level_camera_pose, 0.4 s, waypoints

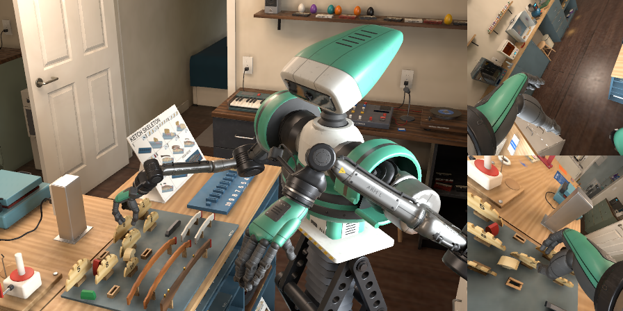R -359 942 1541, 0 100 1, -94 0 34, 27, tips 15 26 124, 24 68 125, 6 68 125, -10 40 66, -21 39 59. L 56 592 810, 1 100 1, 82 -1 57, 96, tips 15 12 123, 21 -106 124, 4 -106 125, -12 -107 122, -28 -104 102. Base. Camera 1074, 0 42 91, 100 1 0
R410736635500600501406500534027t500500500i500500500m500500500r500500500l500500500 L514648452501600501582499557096t500500500i500500500m500500500r500500500l500500500 B500500500

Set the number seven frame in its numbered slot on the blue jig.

R411736637500600500406500534027i500500499m500501500 L515647455501600500582499557096 B498499500
